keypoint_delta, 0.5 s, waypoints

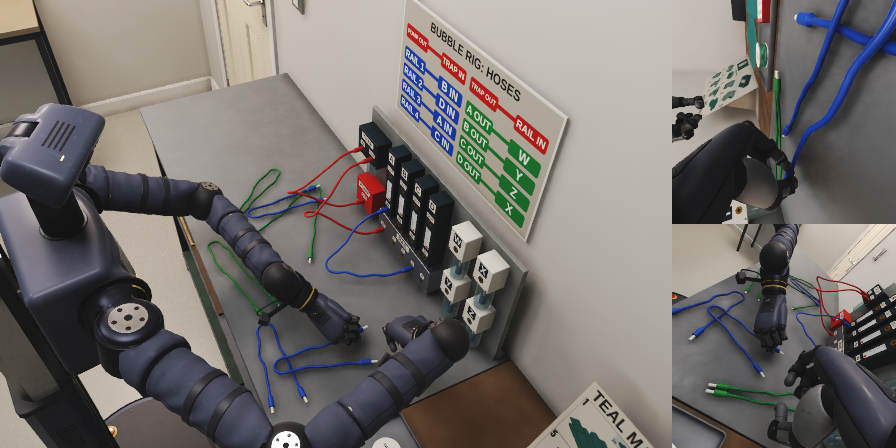R 125 1010 631, 0 100 0, -43 0 90, 12, tips 17 28 106, 17 66 108, 7 44 74, -10 40 66, -22 39 59. L 42 1127 775, 66 68 32, -44 0 90, 1, tips 16 -36 124, 17 -57 125, 7 -45 63, -10 -43 56, -22 -41 51. Base. Camera 1157, 0 71 71, 100 0 0

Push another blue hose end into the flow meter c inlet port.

R500500500502500496498500504t500500500i500500500m500500499r500500500l500500500 L497501507478499528480499540t502488496i501511496r500500500l501501501 B500500500
